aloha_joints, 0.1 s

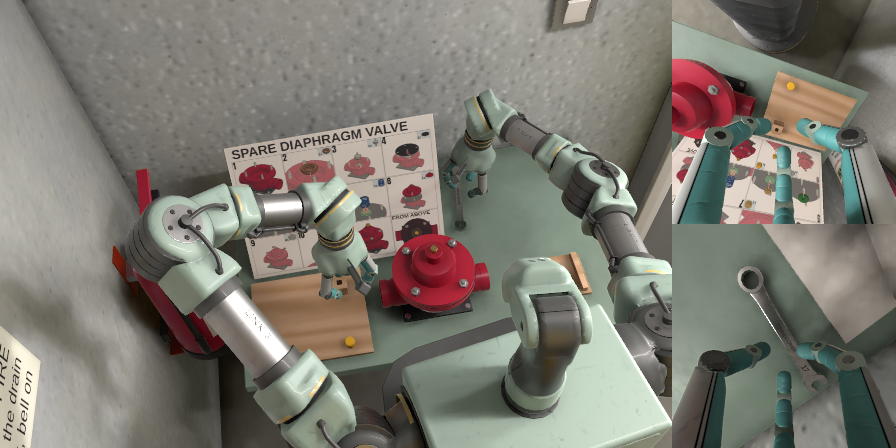R joints 71 21 -70 47 -137 98 163, 655 -210 40, 4 10 -99, 98 18 6, 36, tips 0 -26 147, 22 13 146, -22 13 146. L joints 128 28 -131 123 -88 66 -172, 404 142 217, 0 0 -100, -63 77 0, 34, tips 0 25 147, 22 -12 146, -21 -12 147. Torso joints 386. Camera -220 238 1307, 57 -9 -82, -29 -95 -10
[2.231, 0.486, -2.290, 2.143, -1.534, 1.155, -3.003, 0.24, 0.000, 0.025, 0.147, 0.022, -0.012, 0.146, -0.021, -0.012, 0.147, 1.235, 0.367, -1.224, 0.827, -2.397, 1.717, 2.842, 0.25, 0.000, -0.026, 0.147, 0.022, 0.013, 0.146, -0.022, 0.013, 0.146, 0.386]

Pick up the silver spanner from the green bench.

[2.231, 0.486, -2.290, 2.144, -1.534, 1.155, -3.002, 0.24, 0.000, 0.025, 0.147, 0.022, -0.012, 0.146, -0.021, -0.012, 0.147, 1.206, 0.331, -1.214, 0.756, -2.396, 1.662, 2.829, 0.25, 0.000, -0.026, 0.147, 0.022, 0.013, 0.146, -0.022, 0.013, 0.146, 0.386]
